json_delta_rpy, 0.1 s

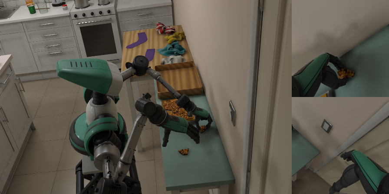R 317 -396 421, 3 -1 -100, 100 0 3, 96, tips 15 -12 123, 21 106 124, 4 106 125, -13 107 122, -28 104 102. L 574 130 17, 2 -1 -100, -100 9 -2, 33, tips 15 -21 125, 24 -70 126, 7 -69 125, -9 -40 63, -22 -39 57. Base. Camera 131 -1295 1229, 8 83 -54, 98 -17 -12

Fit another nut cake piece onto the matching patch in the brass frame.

{"left": {"position": {"x": -0.1, "y": 0.1, "z": 9.3}, "grip": 0.19}}
